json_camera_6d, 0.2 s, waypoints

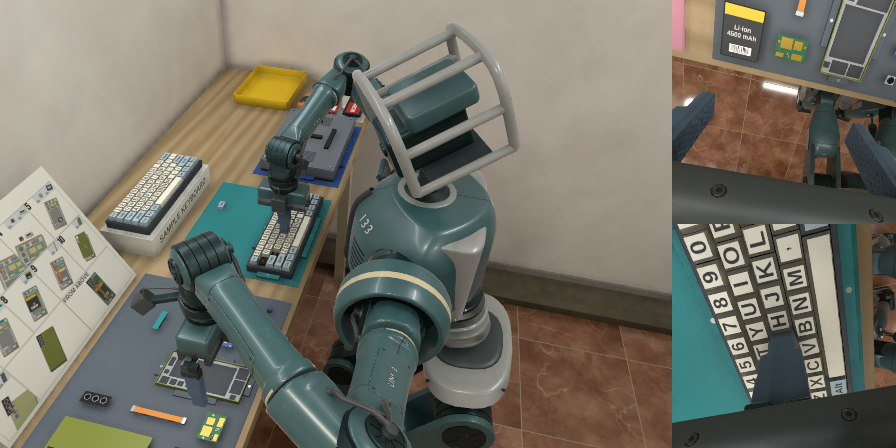R -122 7 1310, -4 77 64, 97 18 -15, 0. L -177 206 812, -5 77 64, 22 -61 76, 110. Base. Camera 887, 4 -77 -64
{"right": {"position": [-0.122, 0.007, 1.310], "rotation": [0.227, -0.615, 0.755, 0.973, 0.179, -0.147], "gripper": 0.000}, "left": {"position": [-0.177, 0.206, 0.812], "rotation": [-0.974, -0.174, 0.141, 0.220, -0.615, 0.757], "gripper": 0.110}, "base": [0.000, 0.000, 0.000]}

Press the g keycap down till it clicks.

{"right": {"position": [-0.122, 0.011, 1.312], "rotation": [0.230, -0.615, 0.754, 0.972, 0.178, -0.151], "gripper": 0.000}, "left": {"position": [-0.177, 0.206, 0.812], "rotation": [-0.975, -0.173, 0.142, 0.220, -0.615, 0.757], "gripper": 0.110}, "base": [0.000, 0.000, 0.000]}
